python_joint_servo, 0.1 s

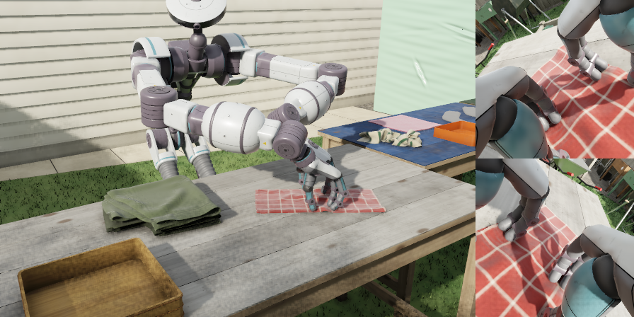R joints 113 19 -90 56 111 -54 -46, 926 19 821, 1 0 -100, 28 96 1, 40, tips 21 28 153, 30 88 155, 6 88 154. L joints 114 30 -95 97 47 -94 109, 811 89 821, 0 0 -100, -76 -65 -1, 41, tips 21 -27 153, 30 -88 154, 6 -87 154. Torso joints 366. Base. Camera 1803 -798 1383, -81 48 -33, 52 86 -2
right.servo_j([1.976, 0.336, -1.571, 0.979, 1.934, -0.947, -0.810])
right.gripper.move(0.040)
right.move_thumb(0.021, 0.028, 0.153)
right.move_index(0.030, 0.088, 0.155)
right.move_middle(0.006, 0.088, 0.154)
left.servo_j([1.996, 0.524, -1.662, 1.695, 0.822, -1.647, 1.910])
left.gripper.move(0.041)
left.move_thumb(0.021, -0.027, 0.153)
left.move_index(0.030, -0.088, 0.154)
left.move_middle(0.006, -0.087, 0.154)
torso.move(0.366)
base.move(0.000, 0.000, 0.000)

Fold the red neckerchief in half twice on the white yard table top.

right.servo_j([1.971, 0.335, -1.571, 0.974, 1.933, -0.944, -0.816])
right.gripper.move(0.020)
right.move_thumb(0.021, 0.039, 0.153)
right.move_index(0.030, 0.076, 0.155)
right.move_middle(0.006, 0.076, 0.154)
left.servo_j([1.992, 0.523, -1.664, 1.687, 0.823, -1.642, 1.907])
left.gripper.move(0.020)
left.move_thumb(0.021, -0.039, 0.153)
left.move_index(0.030, -0.078, 0.154)
left.move_middle(0.006, -0.076, 0.154)
